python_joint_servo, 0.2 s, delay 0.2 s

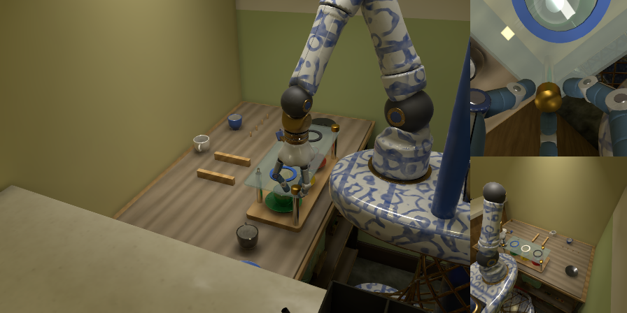R joints 24 20 63 141 -33 34 -133, 292 158 164, 0 0 -100, -94 -33 0, 33, tips 0 -24 147, 22 12 147, -22 12 147. Torso joints 576. Base. Camera -21 1014 839, 42 -74 -53, -89 -46 -7
arm.servo_j([0.413, 0.350, 1.107, 2.467, -0.580, 0.595, -2.315])
arm.gripper.move(0.033)
arm.move_thumb(0.000, -0.024, 0.147)
arm.move_index(0.022, 0.012, 0.147)
arm.move_middle(-0.022, 0.012, 0.147)
torso.move(0.576)
base.move(0.000, 0.000, 0.000)

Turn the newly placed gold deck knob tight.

arm.servo_j([0.469, 0.390, 1.177, 2.471, -0.655, 0.617, -2.545])
arm.gripper.move(0.009)
arm.move_thumb(0.000, -0.016, 0.147)
arm.move_index(0.015, 0.008, 0.146)
arm.move_middle(-0.015, 0.009, 0.146)
